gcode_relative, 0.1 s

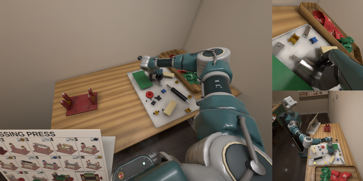R 585 -383 821, -1 0 -100, 15 -99 0, 35, tips 15 22 124, 21 72 125, 4 71 125, -12 73 122, -28 75 109. Base. Head -23 52. Camera 123 -34 1388, 57 -24 -79, -39 -92 0

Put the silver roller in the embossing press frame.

G91 G1 X0.0 Y0.0 Z0.0 A0.0 B0.0 C0.0 S18.5
M100 (thumb) 0.0 2.5 0.0
M100 (ring) 0.0 -1.0 0.0
